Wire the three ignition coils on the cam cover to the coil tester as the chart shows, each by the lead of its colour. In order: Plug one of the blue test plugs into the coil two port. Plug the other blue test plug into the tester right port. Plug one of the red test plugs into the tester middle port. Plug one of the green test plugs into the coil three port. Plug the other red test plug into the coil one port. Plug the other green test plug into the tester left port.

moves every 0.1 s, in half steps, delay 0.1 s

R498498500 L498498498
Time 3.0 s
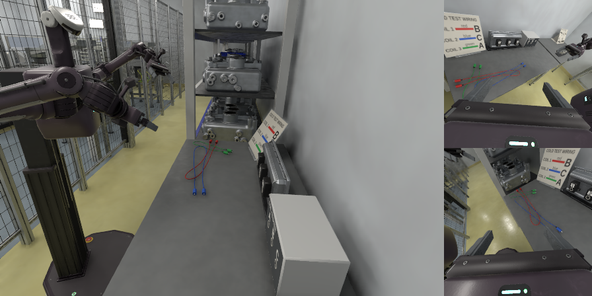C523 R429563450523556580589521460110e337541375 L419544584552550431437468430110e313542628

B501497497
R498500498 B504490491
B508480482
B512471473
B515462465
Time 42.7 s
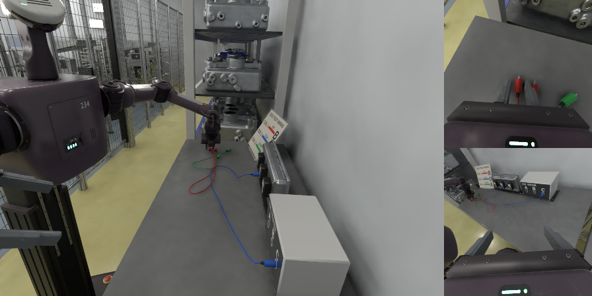C523 R430563327559556558557521421110e313540307 L483642577492582557599500514028e423551536

L498500498
L498498498500500500472
hold
hold
hold
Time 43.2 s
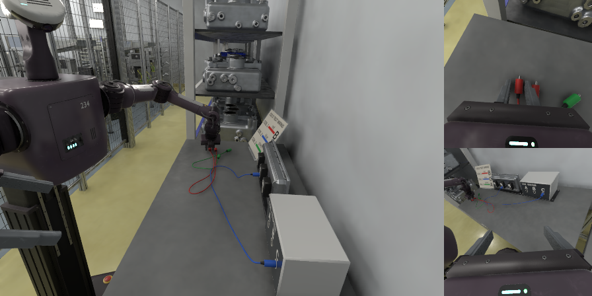C523 R430563327559556558557521421110e313540307 L483643578492582557599500514026e423551536

hold
hold
hold
hold
L498482496
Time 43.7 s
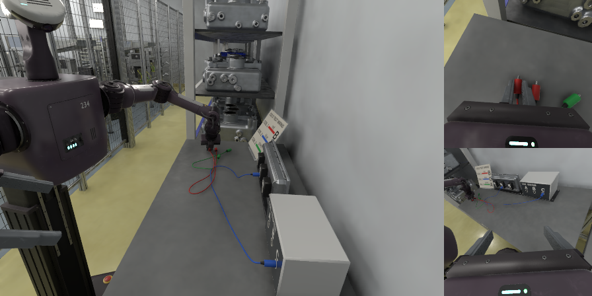C523 R430563327559556558557521421110e313540307 L483643578492582557599500514016e423551536

L500464490
L503440478500502498500
L504426462498508496500
L511442433496516490500
L518468407493526484500
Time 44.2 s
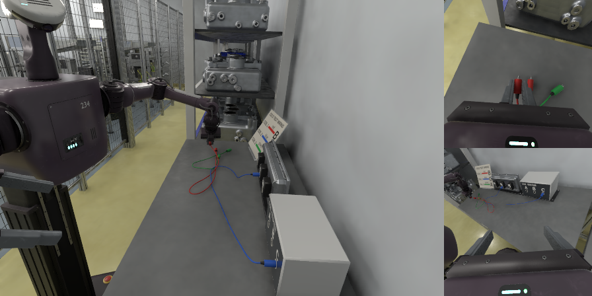C523 R430563327559556558557521421110e313540307 L484630571497583556600497509016e418548538

L523484395491530482500
L523492391489532482500
L523496389489532484500
L521496387489532486500
L521494387487532487500
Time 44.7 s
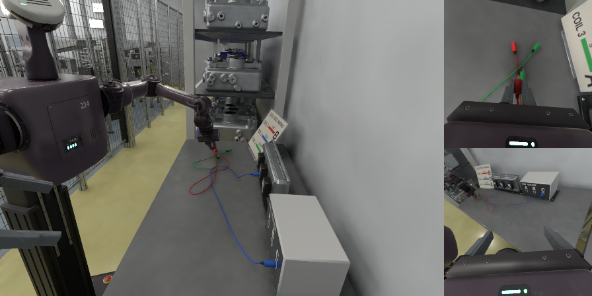C523 R430563327559556558557521421110e313540307 L490627541525585546596482481016e410545541

L521492387487532489500
L519494387488530491500
L519494387488530493500
L519494387490530494500
L517494387490530494500
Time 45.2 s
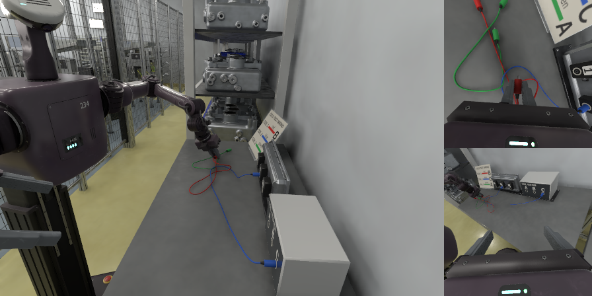C523 R430563327559556558557521421110e313540307 L496625510544586526585470457016e411545541

L517492387490530494500
L515492389492530496500e547508484
L515492389494530496500e553504475
L517490389494528498500
L515494389496528500500
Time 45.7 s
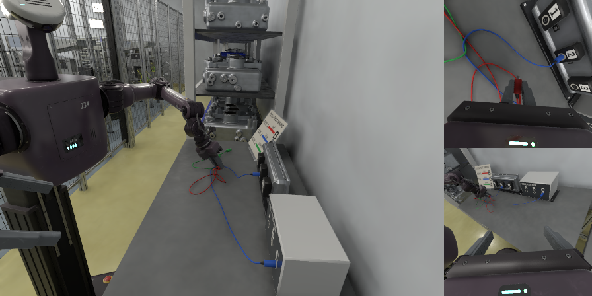C523 R430563327559556558557521421110e313541307 L501623478552585506568463437016e423548536

L515494389498528498500
L513494391502526498500
L513492391504524500500
L515492391506524500500e577504430
Re502500498 L515492393506524498500e570496425
